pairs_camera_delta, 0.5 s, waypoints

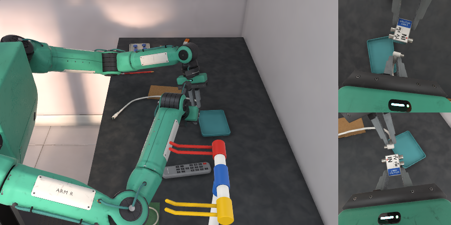R 77 31 1209, 31 28 91, 94 6 -33, 34. L 108 -31 1283, 17 94 30, -94 7 34, 11. Camera 1651, 1 -77 -64

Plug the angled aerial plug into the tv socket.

R: position x=+0 y=+0 z=+0 grip=-34 | L: position x=+53 y=+19 z=-43 rotation rx=-13.7 ry=+1.6 rz=+0.8 grip=-11
